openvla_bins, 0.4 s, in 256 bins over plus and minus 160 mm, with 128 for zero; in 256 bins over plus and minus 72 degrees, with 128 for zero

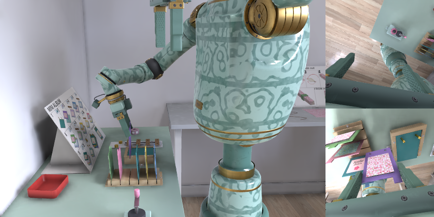R -130 81 1191, 33 91 24, -3 -24 97, 79. L 10 -130 625, 1 97 25, -24 -24 94, 110. Base. Camera 1321, -1 -97 -25

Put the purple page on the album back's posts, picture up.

151 119 160 127 122 153 172 128 128 128 128 128 128 255 128 128 128
